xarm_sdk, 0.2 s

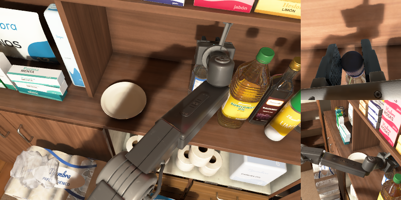R 719 -262 248, 93 10 -36, 11 -99 0, 31. Camera 161 -189 705, 57 11 -82, 20 -98 1
arm.set_servo_cartesian([718.9, -261.7, 247.7, 179.7, -68.6, 6.4])
arm.set_gripper_position(276)

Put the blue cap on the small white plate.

arm.set_servo_cartesian([717.8, -261.3, 255.3, 179.8, -70.9, 6.3])
arm.set_gripper_position(0)
